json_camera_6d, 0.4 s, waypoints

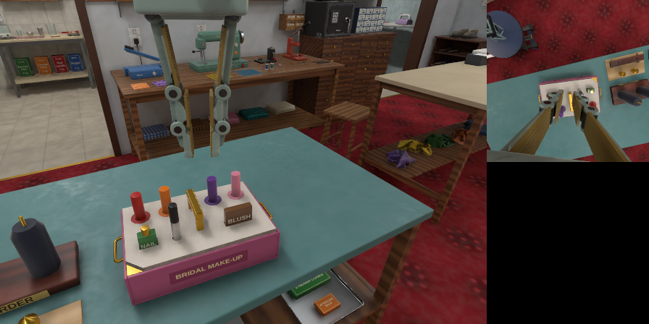R -61 -35 419, -2 86 52, -99 4 -11, 25. Camera 478, 0 -86 -50
{"arm": {"position": [-0.061, -0.035, 0.419], "rotation": [0.117, 0.516, -0.849, -0.993, 0.042, -0.111], "gripper": 0.025}}

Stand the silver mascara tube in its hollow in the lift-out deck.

{"arm": {"position": [-0.039, -0.037, 0.410], "rotation": [0.117, 0.508, -0.853, -0.993, 0.060, -0.101], "gripper": 0.025}}
